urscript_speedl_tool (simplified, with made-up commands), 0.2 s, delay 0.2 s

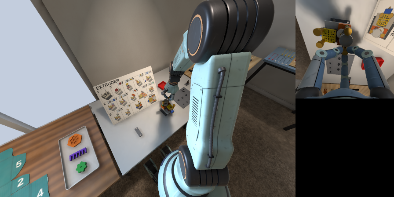R 158 566 465, 0 100 0, -23 0 97, 11, tips 0 -13 146, 12 7 146, -12 6 146. Base. Head -36 51. Camera 1463, 0 78 63, 100 0 0

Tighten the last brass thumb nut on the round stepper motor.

speedl(in_tool([0.005, 0.001, 0.000, 0.00, 0.04, 2.21]), a=5)
rq_move(255)
set_thumb([0.000, 0.000, 0.000])
set_index([0.000, 0.000, 0.000])
set_middle([0.000, 0.000, 0.000])
set_base([0.000, 0.000, 0.00])
set_head([0.00, 0.00])
